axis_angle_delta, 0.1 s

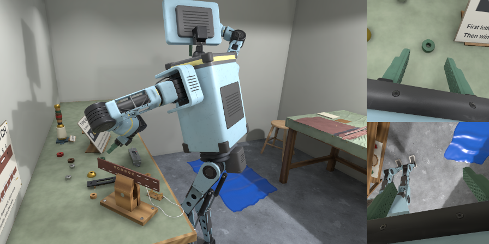R 326 -426 543, 0 0 -100, 0 -100 0, 110. L 383 336 76, 61 37 -70, 50 -86 -1, 58. Base. Camera -532 1085 625, 50 -80 -33, -84 -54 2

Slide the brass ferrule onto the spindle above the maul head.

right position: 0.0 0.0 -0.1; rotation: -0.67 0.75 0.00 0.1
left position: -2.2 5.3 0.2; rotation: 0.00 0.00 1.00 9.5
base: 0.0 0.0 0.0
